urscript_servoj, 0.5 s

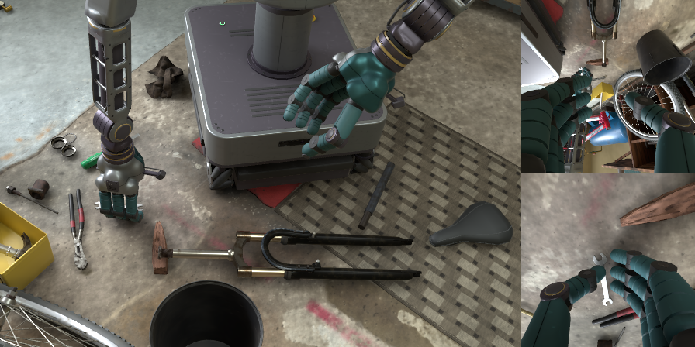R joints 54 116 -18 42 13 7 -37, 321 -508 30, 0 0 -100, 94 -35 -1, 8, tips 0 -20 232, 37 17 235, 0 17 234, -37 17 235. L joints 21 78 15 106 128 1 25, 536 -76 502, 2 -58 -81, 99 -11 11, 70, tips 0 50 232, 37 -48 235, 0 -48 235, -37 -47 234. Torso joints 17. Camera 1372 -420 1402, -62 18 -76, 20 98 7
servoj([0.9419, 2.0167, -0.3075, 0.7409, 0.2356, 0.1204, -0.6426]) # right
rq_move(245) # right
set_thumb([0.000, -0.020, 0.232]) # right
set_index([0.037, 0.017, 0.235]) # right
set_middle([0.000, 0.017, 0.234]) # right
set_ring([-0.037, 0.017, 0.235]) # right
servoj([0.3673, 1.3671, 0.2546, 1.8505, 2.2404, 0.0205, 0.4446]) # left
rq_move(167) # left
set_thumb([0.000, 0.050, 0.232]) # left
set_index([0.037, -0.048, 0.235]) # left
set_middle([0.000, -0.048, 0.235]) # left
set_ring([-0.037, -0.047, 0.234]) # left
set_torso([0.017])

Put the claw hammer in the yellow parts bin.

servoj([0.9237, 2.0232, -0.3187, 0.7433, 0.2510, 0.1106, -0.6155]) # right
rq_move(244) # right
set_thumb([0.000, -0.021, 0.233]) # right
set_index([0.037, 0.017, 0.234]) # right
servoj([0.3680, 1.3673, 0.2553, 1.8502, 2.2401, 0.0196, 0.4445]) # left
rq_move(166) # left
